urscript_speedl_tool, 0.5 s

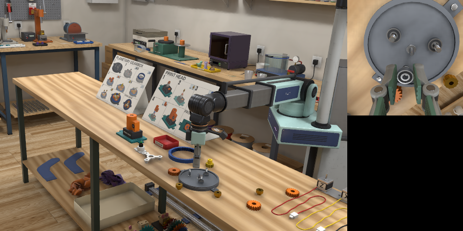R 121 633 1332, 1 100 0, -10 0 -99, 21. Base. Camera 707, 2 32 95, 100 -5 0

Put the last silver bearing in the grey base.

speedl(in_tool([-0.018, 0.000, 0.012, 0.00, 0.00, 0.00]), a=5)
rq_move(255)
set_base([0.000, 0.000, 0.000])
